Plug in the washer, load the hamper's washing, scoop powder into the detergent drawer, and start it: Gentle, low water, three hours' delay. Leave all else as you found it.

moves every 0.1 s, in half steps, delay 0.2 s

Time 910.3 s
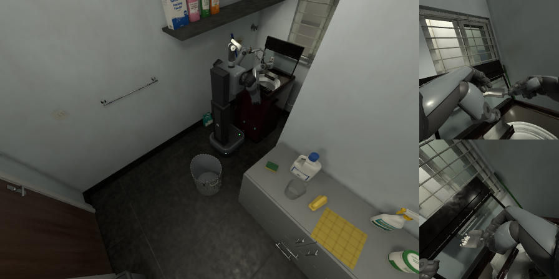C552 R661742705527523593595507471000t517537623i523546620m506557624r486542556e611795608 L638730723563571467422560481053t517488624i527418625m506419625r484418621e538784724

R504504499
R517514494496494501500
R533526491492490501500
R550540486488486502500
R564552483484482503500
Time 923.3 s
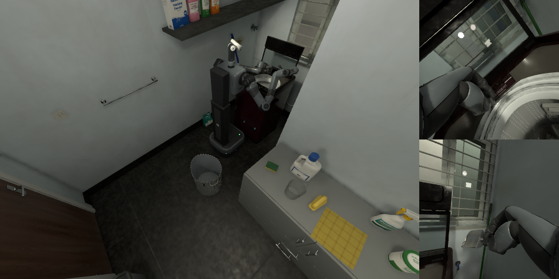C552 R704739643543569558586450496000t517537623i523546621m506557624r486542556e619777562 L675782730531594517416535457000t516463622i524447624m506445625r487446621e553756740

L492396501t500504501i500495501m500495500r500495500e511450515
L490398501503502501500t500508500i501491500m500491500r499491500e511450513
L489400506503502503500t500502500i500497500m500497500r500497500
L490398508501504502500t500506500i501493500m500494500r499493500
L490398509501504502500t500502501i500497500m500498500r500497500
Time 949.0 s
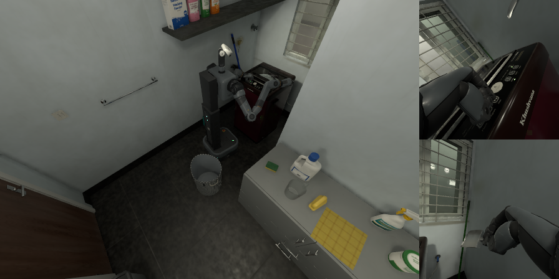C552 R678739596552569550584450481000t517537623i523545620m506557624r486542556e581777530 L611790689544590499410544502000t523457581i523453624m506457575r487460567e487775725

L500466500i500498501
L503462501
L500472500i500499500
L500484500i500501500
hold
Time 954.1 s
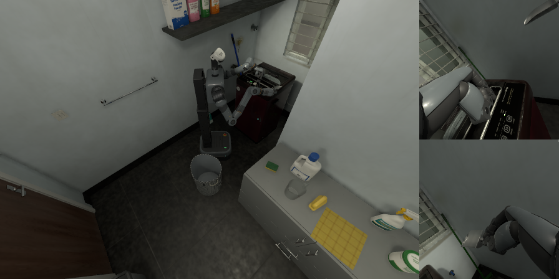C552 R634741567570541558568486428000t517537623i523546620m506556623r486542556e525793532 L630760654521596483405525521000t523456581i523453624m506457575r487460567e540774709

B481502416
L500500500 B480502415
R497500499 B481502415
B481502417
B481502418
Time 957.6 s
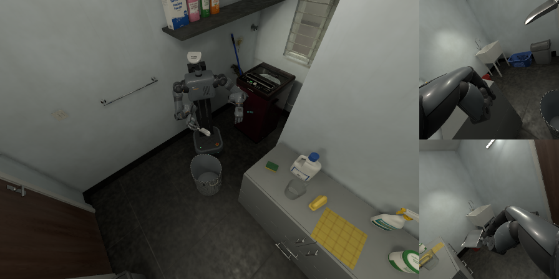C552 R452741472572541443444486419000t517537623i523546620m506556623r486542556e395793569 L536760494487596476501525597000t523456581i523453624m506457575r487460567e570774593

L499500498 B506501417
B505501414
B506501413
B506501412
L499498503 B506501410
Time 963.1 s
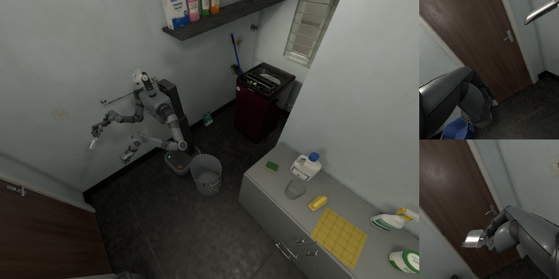C552 R245741455504541409402486489000t517537623i523546620m506556623r486542556e281793560 L318760407473596493574525563000t523456581i523453624m506457575r487460567e418774448

B569502537
B566502535
B563502534
B559502532
B556502529
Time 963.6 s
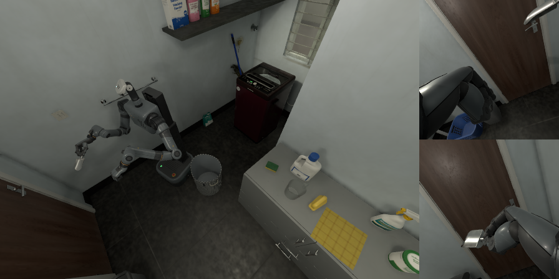C552 R237741411517541410404486476000t517537623i523546620m506556623r486542556e258793520 L315760373475596490564525572000t523456581i523453624m506457575r487460567e408774427

B551502526
B546501523
B541501520
L499498504 B536501518
R499498504 B530501516
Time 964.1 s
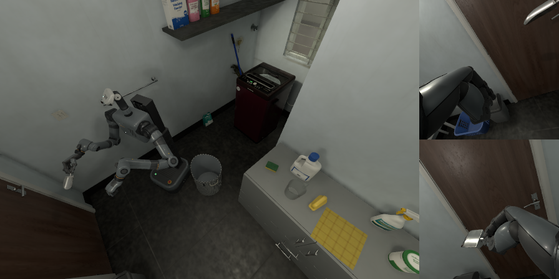C552 R234741378525541412407486466000t517537623i523546620m506556623r486542556e244793489 L315760348476596488557525578000t523456581i523453624m506457575r487460567e403774411

B524501512
B518501508
B511501505
B505501502
B503501503
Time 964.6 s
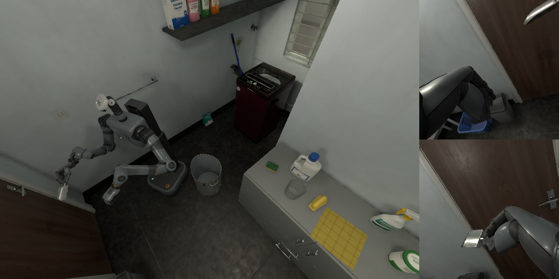C552 R234741364529541414408486462000t517537623i523546620m506556623r486542556e239793475 L316760337476596487554525581000t523456581i523453624m506457575r487460567e401774404

B504501507
B508501512
B513501516
B517501518
B521501521
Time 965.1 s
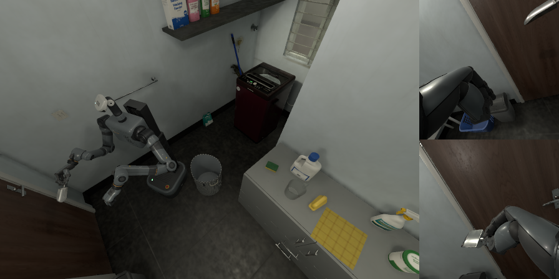C552 R236740359532541414410486460000t517537623i523546620m506556623r486542556e238793469 L320759335477596485551525582000t523456581i523453624m506457575r487460567e403774403

B525501524
B529501528
R501500497 B532501532
L501502497 B536501537
B539502542
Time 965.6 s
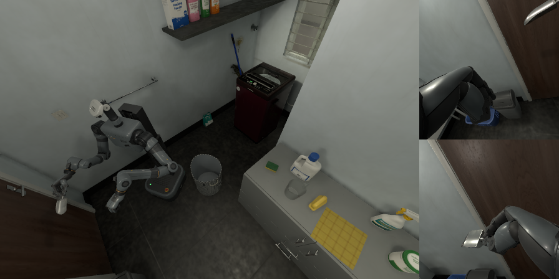C552 R245741337541541418415486450000t517537623i523546620m506556623r486542556e235793447 L331760322478596483542525587000t523456581i523453624m506457575r487460567e406774399

B543502546
L502500499 B546502549
B549502552
R501500497 B552503557
Rt506541476 B555503561
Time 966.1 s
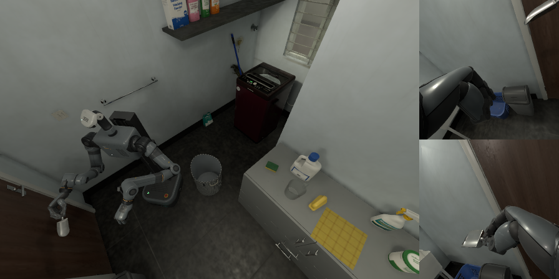C552 R265741303555541427425486436000t517537623i523546620m506556623r486542556e236793410 L352760304482596479526525593000t523456581i523453624m506457575r487460567e412774394

R504500499 B558504563
B560504566
B562504569
L503500501 B565504570
B567505573
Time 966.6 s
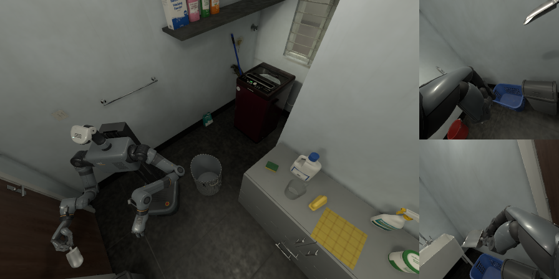C552 R302741265571541443443486419000t517537623i523546620m506557623r486542556e247793361 L385760287487596476502525597000t523456581i523453624m506457575r487460567e422774388

B569505576
R504500501 B570506577
B572506578
B573506579
B574506579
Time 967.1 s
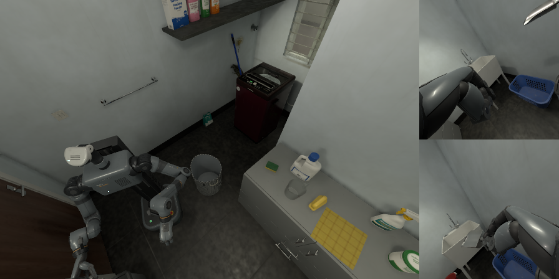C552 R356741232585541466469486406000t517537623i523546620m506557623r486542556e276793308 L429760278495596473474525593000t523456581i523453624m506457575r487460567e434774386

B574506581
B575506582
L503500503 B576506581
B577506582
B576506582
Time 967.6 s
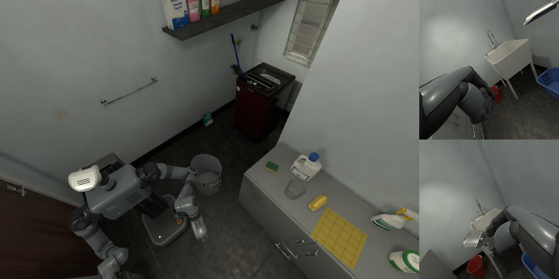C552 R421741216591541494499486401000t517537623i523546620m506557623r486542556e321793264 L477760282504596473446525581000t523456581i523453624m506457575r487460567e449774386

B576506582
B575506581
B575506580
B574506579
B573506578
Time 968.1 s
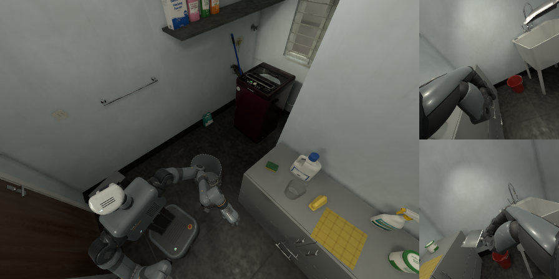C552 R490741221588541523531486406000t517537623i523546620m506557623r486542556e380793235 L522760302512596475424525559000t523456581i523453624m506457575r487460567e462774392

B572506577
B570505574
L499500503 B568505572
B566505570
B565505568
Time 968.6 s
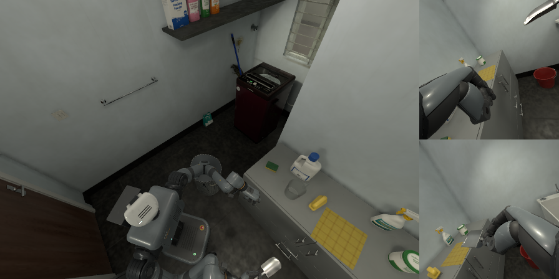C552 R550741246578541548557486419000t517537623i523546620m506557623r486542556e441793226 L557760332519596480409525534000t523456581i523453624m506457575r487460567e472774400

B563504564
B560504562
B557503560
B555503557
B552503553
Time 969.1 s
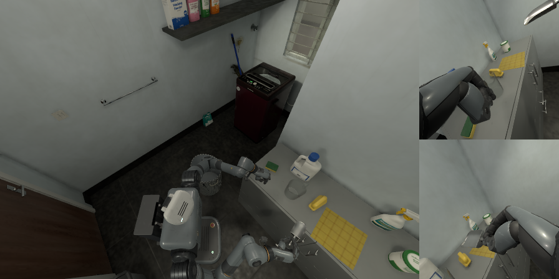C552 R594741281563541566576486437000t517537623i523546620m506557623r486542556e493793234 L578760366523596485404525509000t523456581i523453624m506457575r487460567e479774410

B549502551
R499500498 B546502547
B543502543
R497498499 L499498498 B539501541
B536501535
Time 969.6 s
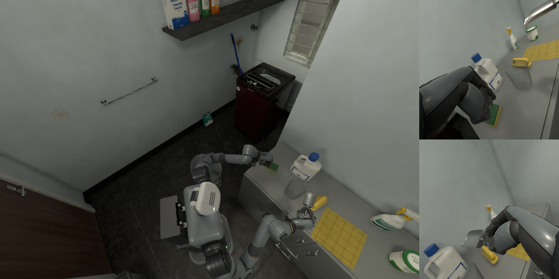C552 R621741315548541578587486453000t517537623i523546620m506557623r486542556e532793249 L588760396526596490404525490000t523456581i523453624m506457575r487460567e482774419

B532501532
B529501530
R497498499 B524500525
B521500520
B517500517
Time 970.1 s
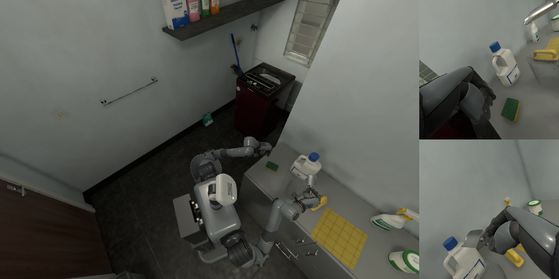C552 R634741340538541583593486465000t517537623i523546620m506557623r486542556e555793262 L592760415527596494406525477000t523456581i523453624m506457575r487460567e484774424

R498498494 L499498496 B513500514
B509500510
B505500507
hold
hold
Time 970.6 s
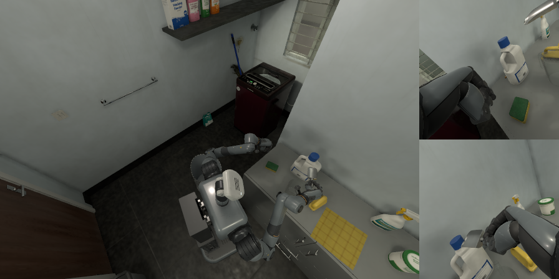C552 R639741348534541585594486469000t517537623i523546620m506557623r486542556e563793268 L594760422527596495407525474000t523456581i523453624m506457575r487460567e486774427

hold
R500500500
hold
hold
hold
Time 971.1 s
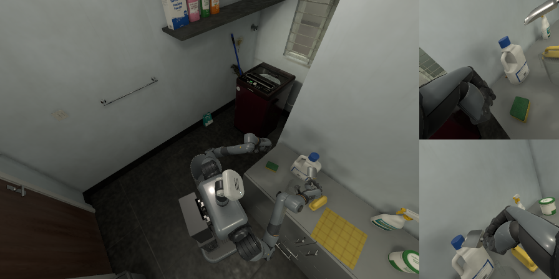C552 R639741348534541585594486469000t517537623i523546620m506557623r486542556e563793268 L593760422527596495407525473000t523456581i523453624m506457575r487460567e485774427

hold
R483512514498492501500
R468528530497484503500
R452544541496478506500
R443550550496474506500
R438554554496472506500
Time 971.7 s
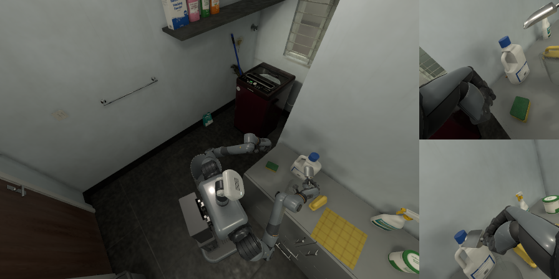C552 R634745353527543586596487477000t517537623i523546620m506557623r486542556e560794267 L593760422527596495407525473000t523456581i523453624m506457575r487460567e485774427

R438554554494470506500e486506482
R437554552494472506500e490502482
R439556552494472506500
R439560552494470506500
R441562551494470506500
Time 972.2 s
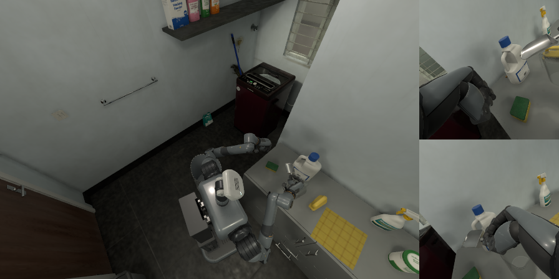C552 R616760367502548588600492502000t517537623i523546620m506557623r486542556e555796263 L593760422527596495407525473000t523456581i523453624m506457575r487460567e485774427

R446568547496470506500
R455576542494472506500
R465584535494472508500
R476588529494474508500
R483588520496478508500e518490479
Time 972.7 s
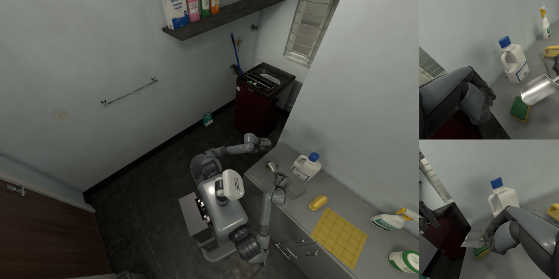C552 R601778380476552582596498529000t517537623i523546620m506557623r486542556e554796260 L593760422527596495407525473000t523456581i523453624m506457575r487460567e485774427

R490582514496482506500
R494568508497484505500
R496552508499488503500
R499528503499494503500
hold
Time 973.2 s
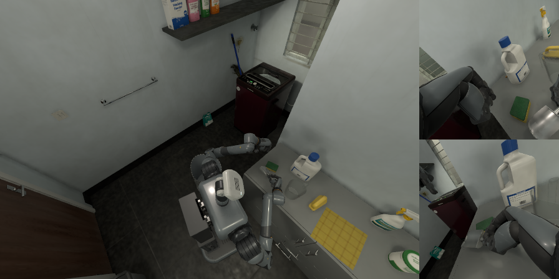C552 R597800384458553574588505546000t517537623i523546620m506557623r486542556e559794257 L593760422527596495407525473000t523456581i523453624m506457575r487460567e485774427

R500498500
hold
R500502500
R498520494
R497536490
R497538490
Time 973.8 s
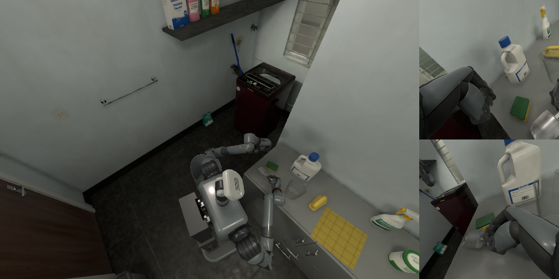C552 R596802384457553573588506548000t517537623i523546620m506557623r486542556e559794256 L593760422527596495407525473000t523456581i523453624m506457575r487460567e485774427

R499532496
R500524500
R500518500
R500510500
hold
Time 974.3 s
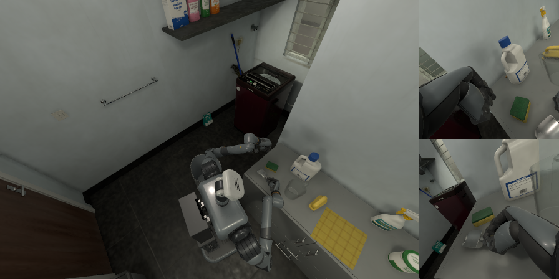C552 R596811383457553573588506548000t517537623i523546620m506557623r486542556e556794255 L593760422527596495407525473000t523456581i523453624m506457575r487460567e485774427

hold
R499504498t505539478i499489494m500474482
R501510497t504533484i499492496m500477485r500501499
R501514497t503526489i500495498m500479488
R501516497t502520493i500499500m500482490r500501499
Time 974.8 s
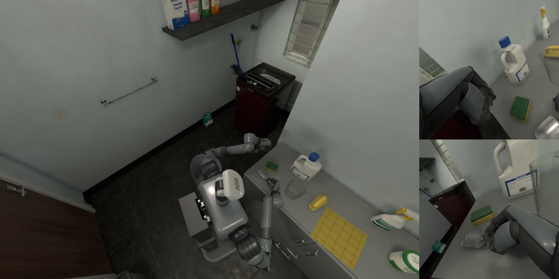C552 R596813382457553573588506548000t517537623i523545620m506557624r486543556e556794255 L593760422527596495407525473000t523456581i523453624m506457575r487460567e485774427

R501516497t501513496i500503501m500487493
R501512497t501509497i500505502m500490495
R501506497t501508498i500506503m500491496
Rt501507498i501506503m500492497r500500501
Rt501505499i501507503m500493497
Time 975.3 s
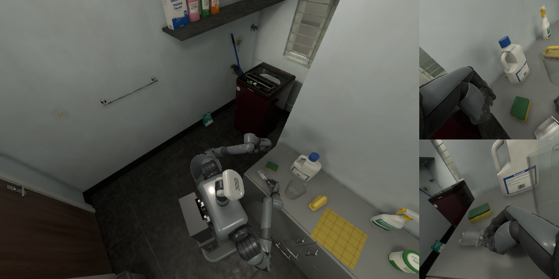C552 R596816382456552573588506548000t516536623i523546620m506558625r486544555e556794254 L593760422527596495407525473000t523456581i523453624m506457575r487460567e485774427

Rt501503499m500494498r500499502
Rr500498502
R500504500m500494498r500498503
hold
Rr500500502
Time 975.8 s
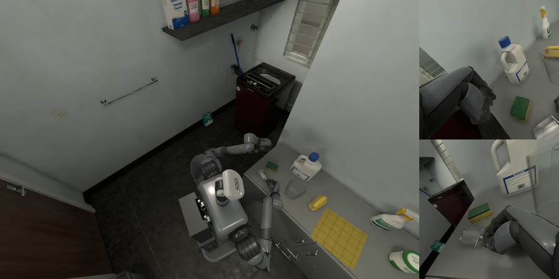C552 R597816382457553573588506548001t517536623i524547621m506559625r487542558e556794254 L593760422527596495407525473000t523456581i523453624m506457575r487460567e485774427

hold
Rt501503499
Rm500493497
Ri500504502m500495498
Rt500501500i500501501m500498500
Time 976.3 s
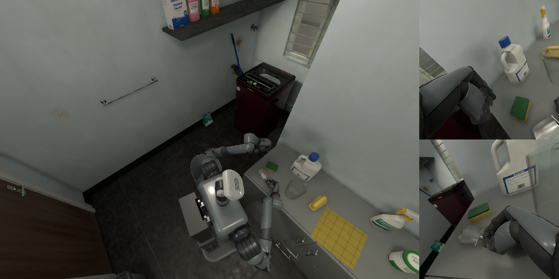C552 R596816382457553573588506548001t517536623i524547621m506559626r487542560e556794254 L593760422527596495407525473000t523456581i523453624m506457575r487460567e485774427

Rt500499500i500501500m500501500
R501502502t500499500i500502500m500501500
Rt500498500i500503500m500502499
Rt500498500i500504501m500503500
Rt500495500i501510502m500506499r500500501
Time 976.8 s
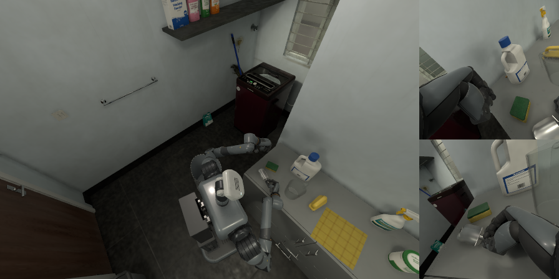C552 R597817382457553573588506548004t517534623i524548621m506561626r487542560e556794254 L593760422527596495407525473000t523456581i523453624m506457575r487460567e485774427

Rt500490500i502519503m500510499r500499503
Ri502520502m500508499r500499505
Ri501513502m500504500
Ri500505501m500501500r500499503
hold
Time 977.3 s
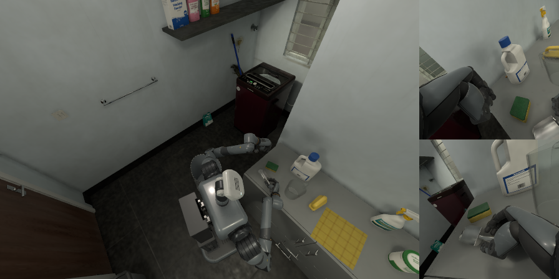C552 R597817382457553573588506548030t517524623i526570624m506571625r487541565e556794254 L593760422527596495407525473000t523456581i523453624m506457575r487460567e485774427

Rr500500501
hold
hold
hold
hold
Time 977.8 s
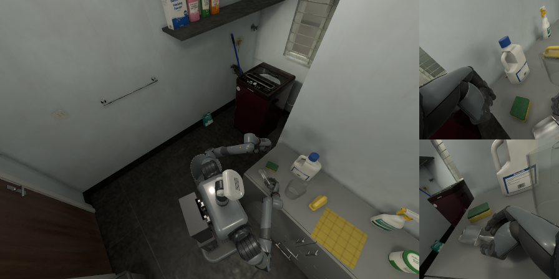C552 R597817382457553573588506548032t516523623i526571625m506571625r487540566e556794254 L593760422527596495407525473000t523456581i523453624m506457575r487460567e485774427

hold
hold
R499486498t500498500i500501500m500501500
R499470498t500497500i500503500m500503500
R497454499t500495500i500505500m500505500
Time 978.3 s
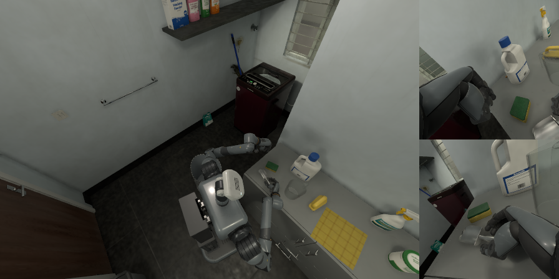C552 R596816382457553573588506548032t516523623i526571625m506571625r487540566e556794254 L593760422527596495407525473000t523456581i523453624m506457575r487460567e485774427

R495440497t500498500i500502500m500502500
R491424492t500494500i501506500m500506500
R487416487t500498500i500502500m500502500
R481414481t500493500i501507500m500507500
R479414475t500498500i500501500m500501500e515490482
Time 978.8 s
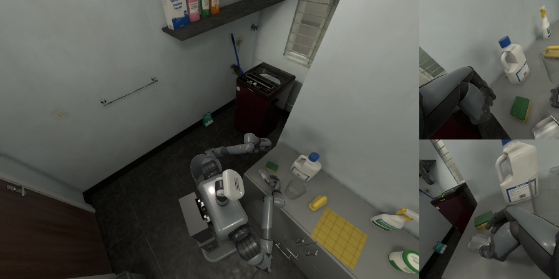C552 R595799380457553573588506548045t516516623i526578625m506578625r487540566e557793253 L593760422527596495407525473000t523456581i523453624m506457575r487460567e485774427

R477424474t501493500i501506500m500506500
R479438473t501498500i500501500m500501500
R482456477500498500500t500493500i501507500m500507500
R486472483t500489500i501510500m500511500
R493486492t500485500i501515500m500515500
